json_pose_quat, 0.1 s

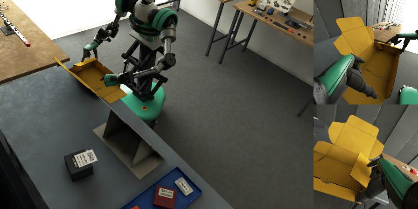R 517 -56 877, 33 23 -91, 94 -10 32, 70, tips 15 -11 123, 15 105 124, 6 44 75, -10 40 66, -21 39 59. L 565 232 911, -36 -50 -79, -76 65 -7, 71, tips 15 12 123, 15 -103 125, 6 -44 74, -10 -40 66, -21 -39 60. Base. Camera 1421 1293 2059, -57 -43 -70, -69 71 12
{"right": {"position": [0.517, -0.056, 0.877], "rotation": [0.029, 0.713, 0.670, 0.206], "gripper": 0.070, "thumb": [0.015, -0.011, 0.123], "index": [0.015, 0.105, 0.124], "middle": [0.006, 0.044, 0.075], "ring": [-0.010, 0.040, 0.066], "little": [-0.021, 0.039, 0.059]}, "left": {"position": [0.565, 0.232, 0.911], "rotation": [0.280, 0.387, -0.863, 0.164], "gripper": 0.071, "thumb": [0.015, 0.012, 0.123], "index": [0.015, -0.103, 0.125], "middle": [0.006, -0.044, 0.074], "ring": [-0.010, -0.040, 0.066], "little": [-0.021, -0.039, 0.060]}, "base": [0.000, 0.000, 0.000]}

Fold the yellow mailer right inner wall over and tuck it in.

{"right": {"position": [0.517, -0.056, 0.869], "rotation": [0.022, 0.715, 0.670, 0.197], "gripper": 0.055, "thumb": [0.014, -0.007, 0.123], "index": [0.015, 0.092, 0.127], "middle": [0.006, 0.044, 0.074], "little": [-0.021, 0.040, 0.059]}, "left": {"position": [0.575, 0.250, 0.919], "rotation": [0.345, 0.474, -0.785, 0.198], "index": [0.015, -0.106, 0.124], "middle": [0.006, -0.044, 0.075], "little": [-0.022, -0.040, 0.061]}}
